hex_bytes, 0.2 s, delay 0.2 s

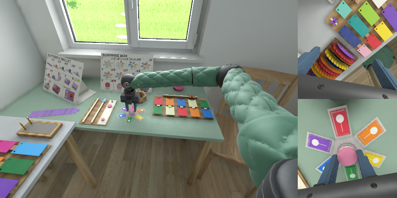R -111 590 668, 0 100 0, 99 0 -11, 39. L -711 247 -8, 0 100 0, 90 0 43, 110. Head -25 37. Camera 625, 0 60 80, 100 0 0

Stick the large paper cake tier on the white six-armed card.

7FC7FE849800800800AE0801800800800800800000800800
